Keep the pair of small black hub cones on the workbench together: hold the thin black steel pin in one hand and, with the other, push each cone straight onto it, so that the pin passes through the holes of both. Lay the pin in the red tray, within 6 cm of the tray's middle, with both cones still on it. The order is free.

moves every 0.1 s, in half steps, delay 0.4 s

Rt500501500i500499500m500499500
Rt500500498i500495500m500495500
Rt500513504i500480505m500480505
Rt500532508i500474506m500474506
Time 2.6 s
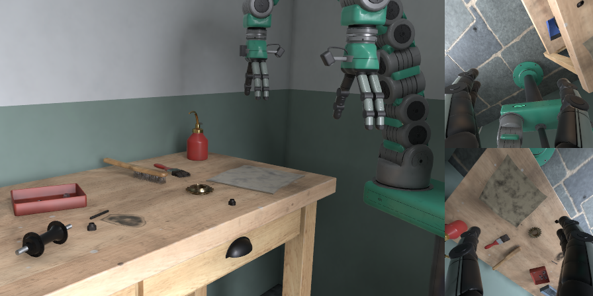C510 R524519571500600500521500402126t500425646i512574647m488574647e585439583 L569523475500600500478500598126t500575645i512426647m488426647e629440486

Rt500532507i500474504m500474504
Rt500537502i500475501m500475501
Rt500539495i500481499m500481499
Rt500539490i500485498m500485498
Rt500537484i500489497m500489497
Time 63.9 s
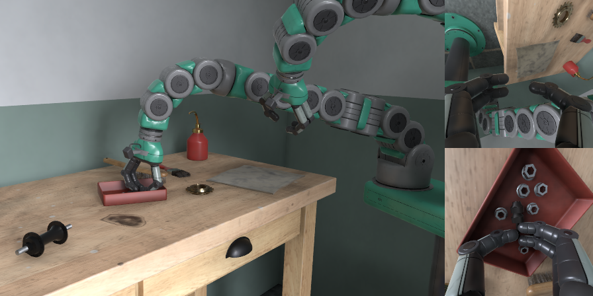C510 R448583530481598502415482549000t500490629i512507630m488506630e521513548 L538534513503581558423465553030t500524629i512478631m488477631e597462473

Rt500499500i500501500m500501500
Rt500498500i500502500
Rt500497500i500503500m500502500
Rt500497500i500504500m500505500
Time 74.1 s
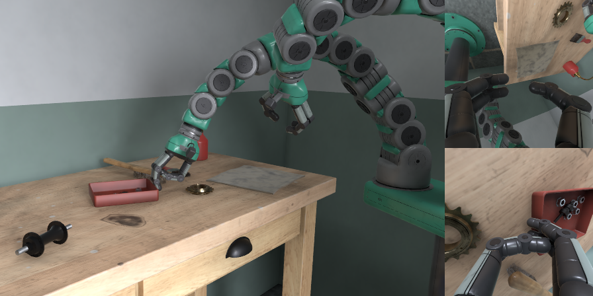C510 R464581536461591484417458465000t500528605i512521646m488521646e544485560 L538534513503581558423465553030t500524629i512478631m488477631e597462473

R445504479497500505500
R443502479m500500499
R446502477499500506500
R446504477499500506500i500501501
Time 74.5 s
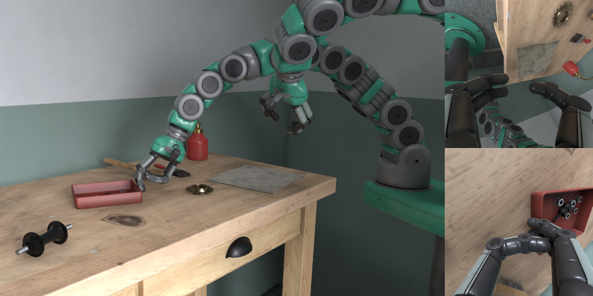C510 R454581531459590483417456465000t500528606i512521647m488521647e538491559 L538534513503581558423465553030t500524629i512478631m488477631e597462473

R444500477496500507500i500501502
R447504480497500505500
R449502480497500505500
R457502482
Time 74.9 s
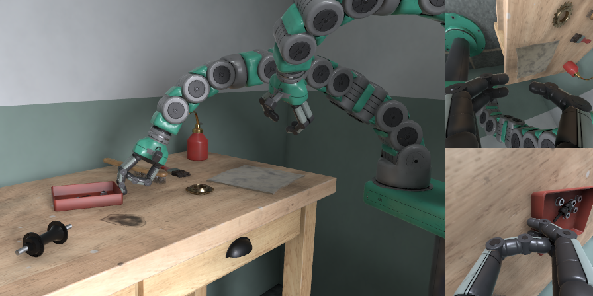C510 R442581527457589482418454466000t500528605i512521646m488521646e530499559 L538534513503581558423465553030t500524629i512478631m488477631e597462473

R460500485499500506500i500499499
R466504486i500499498
R472502489499500504500i500499497e480556498
R481504492m500500501
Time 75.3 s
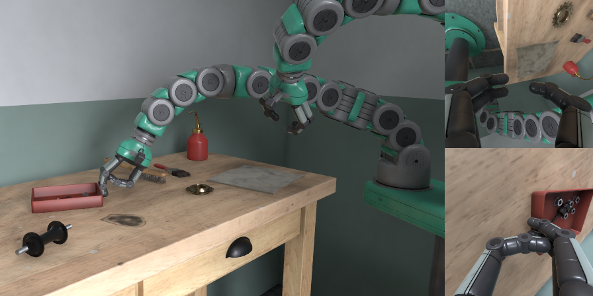C510 R432582522455587481419451466000t500528606i512522648m488521646e522511559 L538534513503581558423465553030t500524629i512478631m488477631e597462473

R485500494497500503500i500501500
R497502495
R509496504500500500500i500501502m500501501e507482514
R523484509i500500501e514464518 L500500500
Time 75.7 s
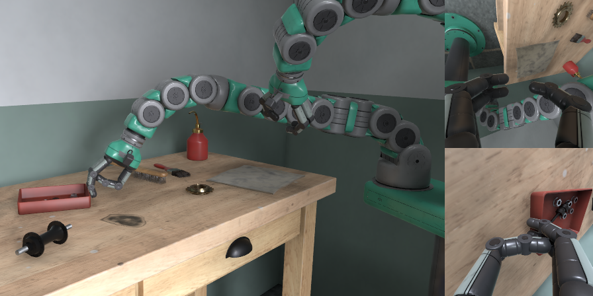C510 R425581520453586481420449467000t500528605i512520645m488521646e517523557 L538534513503581558423465553030t500524629i512478631m488477631e597462473

R528472511501498496500m500500499
R538454515502500492500m500499499
R543432518504500491500
R553422518504500491500 L500500500
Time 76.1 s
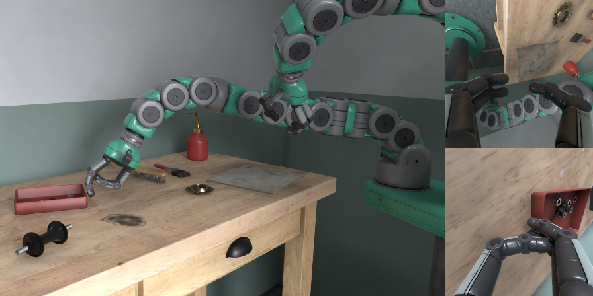C510 R426581520453586480421449467000t500528606i512522646m488522647e516525558 L538534513503581558423465553030t500524629i512478631m488477631e597462473

R562422524505500489500
R570428526503500486500
R574432527503498486500
R574436527505498487500
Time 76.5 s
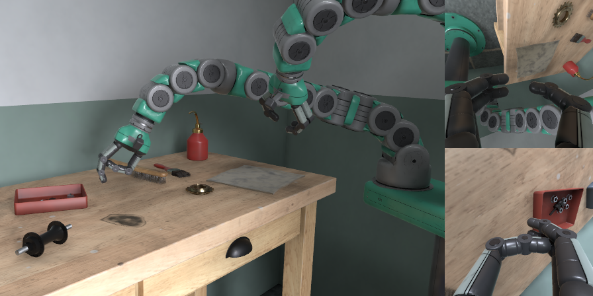C510 R433571523456588482419452466000t500528605i512522647m488521647e521512561 L538534513503581558423465553030t500524629i512478631m488477631e597462473

R570444524505500487500
R558456517
R541468511502500492500
R523484505
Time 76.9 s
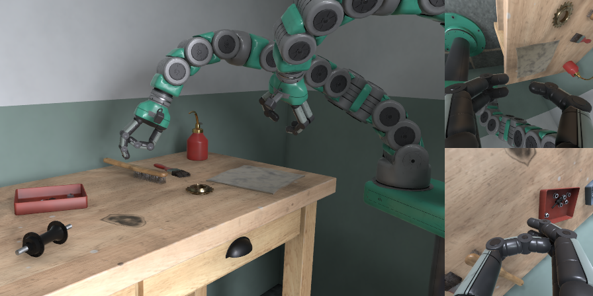C510 R448557530462591484416459465000t500528605i512522647m488521647e532491563 L538534513503581558423465553030t500524629i512478631m488477631e597462473

hold
hold
hold
Rt500499501
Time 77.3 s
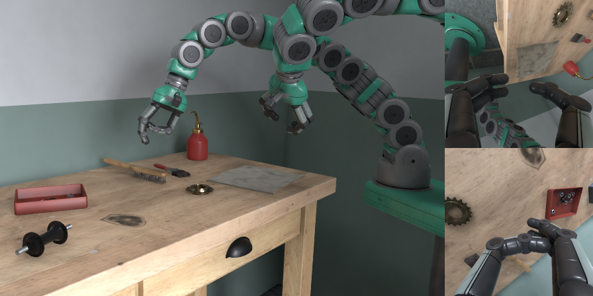C510 R458549534466593486414463464000t500528605i512522647m488521647e541478564 L538534513503581558423465553030t500524629i512478631m488477631e597462473

Rt500492513i500508503m500509503
Rt500461540i500526505m500526505
Rt500421543i500541502m500541502
Rt500413526i500539498m500539498
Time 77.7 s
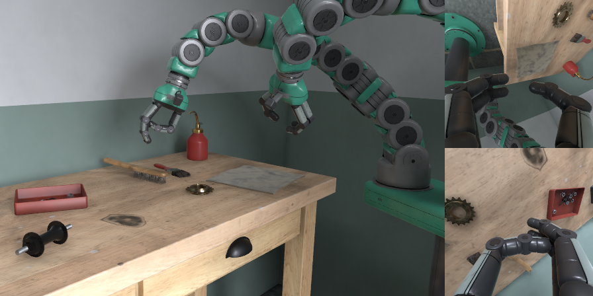C510 R459548534467593486414465464000t500528605i512522647m488521647e541478564 L538534513503581558423465553030t500524629i512478631m488477631e597462473

Ri500530495m500530495
Rt500464494i500516496m500516496
Rt500484495
hold
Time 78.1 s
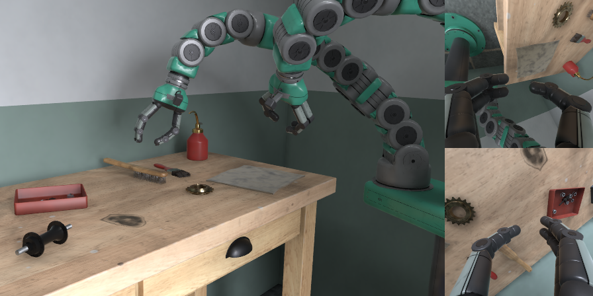C510 R459548534467594486414465464058t500477650i512552651m488552651e541478564 L538534513503581558423465553030t500524629i512478631m488477631e597462473

hold
hold
hold
hold
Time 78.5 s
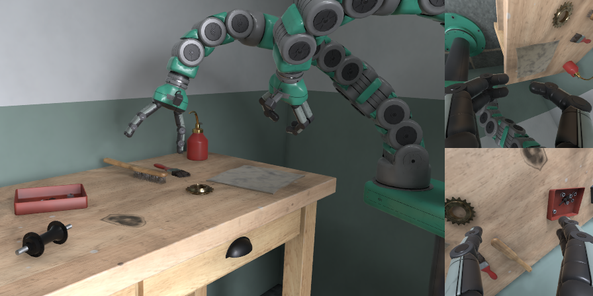C510 R459548534467594486414465464126t500427646i512573647m488573647e541478564 L538534513503581558423465553030t500524629i512478631m488477631e597462473

hold
hold
hold
hold
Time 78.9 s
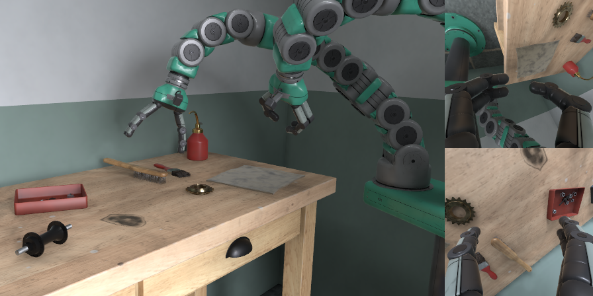C510 R459548534467594486414465464126t500425645i512574647m488574647e541478564 L538534513503581558423465553030t500524629i512478631m488477631e597462473

hold
hold
hold
hold
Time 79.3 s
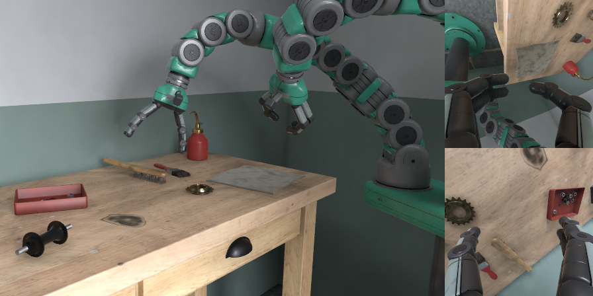C510 R459548534467594486414465464126t500425645i512574647m488574647e541478564 L538534513503581558423465553030t500524629i512478631m488477631e597462473

hold
hold
hold
hold
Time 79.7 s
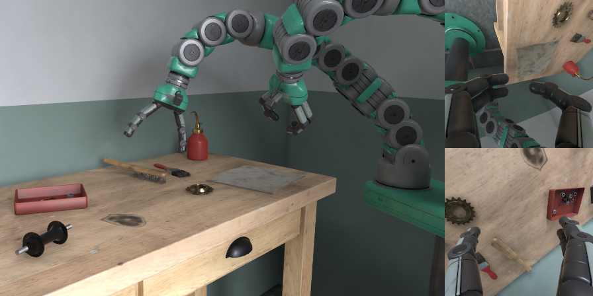C510 R459548534467594486414465464126t500425645i512574647m488574647e541478564 L538534513503581558423465553030t500524629i512478631m488477631e597462473

done
